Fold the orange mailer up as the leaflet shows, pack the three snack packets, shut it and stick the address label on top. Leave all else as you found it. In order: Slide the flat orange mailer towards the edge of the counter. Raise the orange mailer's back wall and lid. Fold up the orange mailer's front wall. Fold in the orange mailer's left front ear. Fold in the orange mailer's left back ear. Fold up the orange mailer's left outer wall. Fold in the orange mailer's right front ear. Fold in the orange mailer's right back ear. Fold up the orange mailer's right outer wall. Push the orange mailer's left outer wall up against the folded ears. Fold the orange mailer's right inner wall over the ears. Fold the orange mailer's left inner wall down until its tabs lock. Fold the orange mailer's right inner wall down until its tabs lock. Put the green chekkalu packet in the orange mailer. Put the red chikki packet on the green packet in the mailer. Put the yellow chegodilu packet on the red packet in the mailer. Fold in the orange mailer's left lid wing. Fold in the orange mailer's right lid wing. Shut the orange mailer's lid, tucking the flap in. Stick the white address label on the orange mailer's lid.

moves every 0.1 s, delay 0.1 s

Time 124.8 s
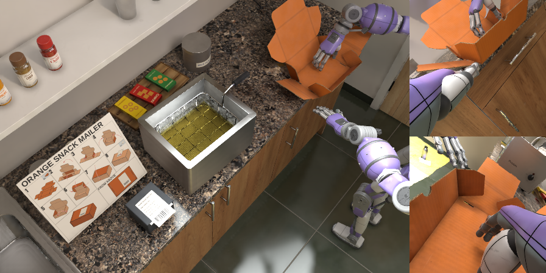C556 R631827557500600500426500432083t515496625i521593626m504595625r488596621e718782560 L624835474492598518538520410029t556396574i526359600m505347602r482356597e651774372

R500515500t500508501i500497500m500498500 L498507504503497501500
R500512500t500493498i500506499m500502500 L499507503502497501500i501500500
R501514501t499496499m500503500 L497506504501498501500
R502514501m500504500 L489506511501499500500i500500499
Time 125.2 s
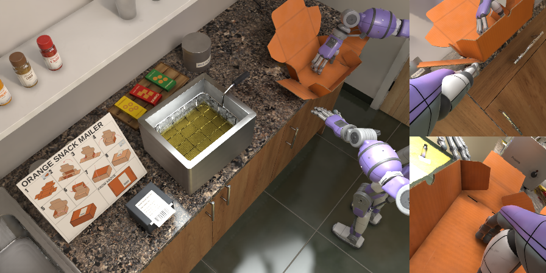C556 R631831557499600500426500433075t516501625i521590626m504591625r488596621e717783558 L624838475490597521542523412028t556396574i527360601m505347602r482356597e656779373

Rt499496499i500505500m500505501 L482506518
Ri500503500m500506501 L479506521i500500499
Rt498497499 L480504521i501495494
R503514501t498496499i500504499m499507501 L483499519500502500500
